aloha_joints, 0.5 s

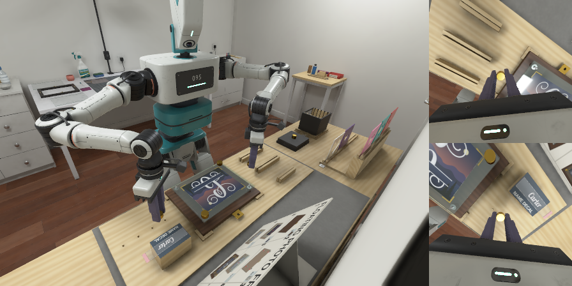R joints 66 70 -65 105 -98 93 -3, 430 -381 78, 1 0 -100, 58 -82 1, 24. L joints 96 18 -101 90 -84 81 110, 459 44 83, -1 1 -100, 62 -79 -1, 24. Torso joints 342. Base. Camera 864 -563 626, -61 58 -53, 68 74 3
[1.667, 0.311, -1.763, 1.577, -1.470, 1.419, 1.916, 0.19, 1.145, 1.222, -1.141, 1.831, -1.709, 1.628, -0.044, 0.19, 0.342, 0.000, 0.000, 0.000]

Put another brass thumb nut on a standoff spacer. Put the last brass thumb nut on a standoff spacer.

[1.643, -0.092, -1.750, 0.953, -1.403, 1.467, 2.626, 0.00, 1.191, 1.172, -1.169, 2.202, -1.660, 1.692, -0.690, 0.00, 0.342, 0.000, 0.000, 0.000]
